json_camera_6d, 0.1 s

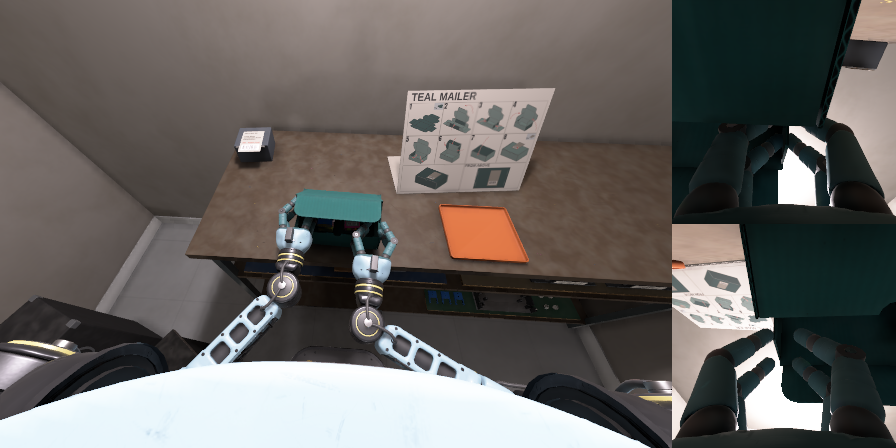R 95 14 555, 16 -85 50, -99 -16 6, 20, tips 19 -18 131, 19 18 131, -19 17 131, -19 -18 131. L -94 -48 592, 7 -87 49, -100 -3 9, 0, tips 18 9 130, 19 -4 130, -19 -6 130, -19 7 131. Base. Head 4 56. Camera 1379, 0 -55 -83
{"right": {"position": [0.095, 0.014, 0.555], "rotation": [-0.030, 0.500, 0.865, -0.986, -0.158, 0.056], "gripper": 0.020, "thumb": [0.019, -0.018, 0.131], "index": [0.019, 0.018, 0.131], "middle": [-0.019, 0.017, 0.131], "ring": [-0.019, -0.018, 0.131]}, "left": {"position": [-0.094, -0.048, 0.592], "rotation": [0.069, 0.498, 0.864, -0.995, -0.026, 0.094], "gripper": 0.000, "thumb": [0.018, 0.009, 0.130], "index": [0.019, -0.004, 0.130], "middle": [-0.019, -0.006, 0.130], "ring": [-0.019, 0.007, 0.131]}, "base": [0.000, 0.000, 0.000], "head": [0.062, 0.982]}

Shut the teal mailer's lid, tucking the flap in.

{"right": {"position": [0.083, 0.037, 0.546], "rotation": [0.129, 0.559, 0.819, -0.985, 0.169, 0.039], "gripper": 0.020, "thumb": [0.019, -0.018, 0.131], "index": [0.019, 0.018, 0.130], "middle": [-0.019, 0.019, 0.131], "ring": [-0.019, -0.019, 0.131]}, "left": {"position": [-0.094, -0.048, 0.592], "rotation": [0.069, 0.500, 0.863, -0.995, -0.024, 0.094], "gripper": 0.000, "thumb": [0.018, -0.007, 0.122], "index": [0.019, 0.020, 0.114], "middle": [-0.019, 0.018, 0.115], "ring": [-0.019, -0.021, 0.113]}, "base": [0.000, 0.000, 0.000], "head": [0.062, 0.982]}
